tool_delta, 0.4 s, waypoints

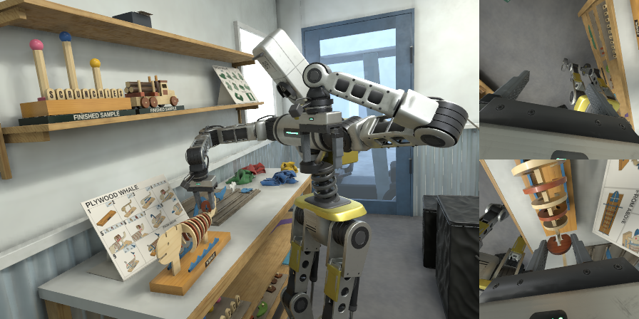R -164 382 1188, 6 98 20, -94 -1 33, 44. L 193 163 797, 0 100 0, -42 0 91, 110. Base. Camera 553, -2 18 98, 100 9 0

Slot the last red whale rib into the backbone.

R506500528501499502490 L500500500500500500500 B500500500
